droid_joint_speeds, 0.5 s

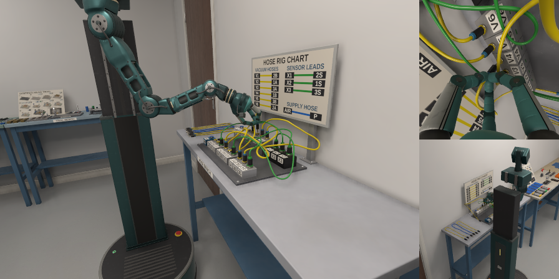R joints -68 17 94 -13 -44 -125, 268 545 1015, -9 67 -74, -86 -42 -28, 1, tips 0 -10 152, 5 3 150, -9 5 152. Torso joints 789. Base. Camera 1078 65 1230, -91 30 -30, 33 94 -6

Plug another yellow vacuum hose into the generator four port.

[0.01, -0.01, -0.06, 0.02, 0.07, 0.00, 1.00, 0.000, 0.000, 0.000, 0.000, 0.000, 0.000, 0.000, 0.000, 0.000, 0.000, 0.000, 0.000, 0.000]
